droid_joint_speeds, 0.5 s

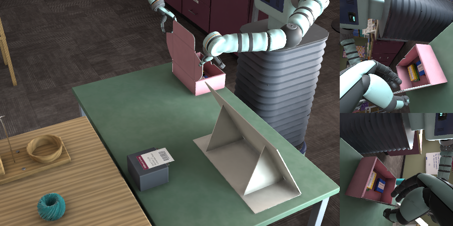R joints 62 43 -37 65 148 -112 -91, 551 -160 1004, 33 47 -82, -82 58 1, 25, tips 13 21 104, 18 59 105, 3 59 105. L joints 72 51 -61 63 -80 100 13, 552 171 1004, 32 -47 -82, 82 57 -1, 26, tips 13 -21 104, 18 -59 105, 3 -60 105. Torso joints 288. Base. Camera 1384 1523 1901, -36 -72 -59, -89 45 0

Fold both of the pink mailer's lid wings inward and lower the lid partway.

[-0.01, -0.08, -0.01, -0.01, -0.10, 0.07, -0.02, 0.72, 0.000, 0.007, 0.000, 0.000, -0.004, 0.000, 0.000, -0.006, 0.000, -0.01, -0.08, 0.00, -0.01, -0.01, -0.08, 0.06, 0.72, 0.000, -0.005, 0.000, 0.000, 0.006, 0.000, 0.000, 0.007, 0.000, 0.000, 0.000, 0.000, 0.000]
